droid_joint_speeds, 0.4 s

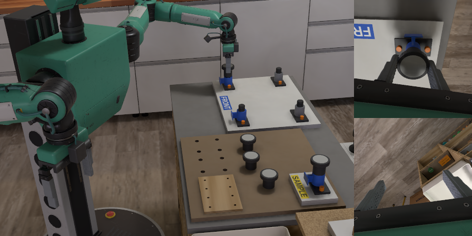R joints 7 110 8 109 114 -97 21, 424 -510 331, 0 0 -100, 0 100 0, 110. L joints 84 112 -91 104 -89 83 -166, 300 700 109, 0 0 -100, -38 92 0, 54. Torso joints 547. Base. Camera 1037 -1128 942, -42 77 -48, 89 46 -5

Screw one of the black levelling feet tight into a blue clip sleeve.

[-0.01, 0.02, 0.02, -0.01, 0.02, -0.01, -0.01, 0.00, -0.08, 0.00, 0.07, 0.00, 0.04, 0.00, 1.15, 0.38, -0.010, 0.000, 0.000, 0.000]
